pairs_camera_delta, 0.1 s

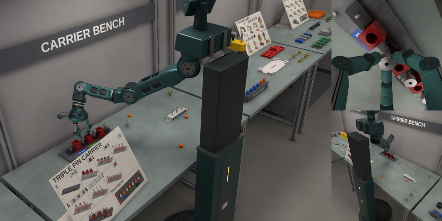R -444 121 1898, 3 86 51, 31 -49 81, 21, tips 0 -18 152, 16 9 152, -16 9 152. Base. Camera 1174, -1 -85 -52

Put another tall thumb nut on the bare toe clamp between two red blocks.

position x=+0 y=+6 z=+2 rotation rx=+0.1 ry=+0.0 rz=+0.0 grip=-15 thumb thumb_x=+0 thumb_y=+11 thumb_z=-6 index index_x=-17 index_y=-9 index_z=-9 middle middle_x=+17 middle_y=-9 middle_z=-9 | base forward=+0 left=+0 turn_left=+0.0
